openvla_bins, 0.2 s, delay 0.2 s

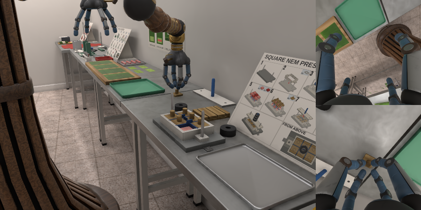R 98 -104 1380, 2 94 33, -22 -32 92, 29, tips 0 -24 179, 24 0 179, 0 24 179, -24 0 179. L -317 -381 1382, 2 94 33, 63 25 -73, 195, tips 0 110 179, 110 0 179, 0 -110 179, -110 0 179. Base. Camera 424, -2 -94 -34

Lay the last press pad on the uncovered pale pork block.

129 136 130 128 128 128 38 128 128 128 128 128 128 128 128 128 128 128 128 128 128 128 128 128 128 255 128 128 128 128 128 128 128 128 128 128 128 128 128 128 128
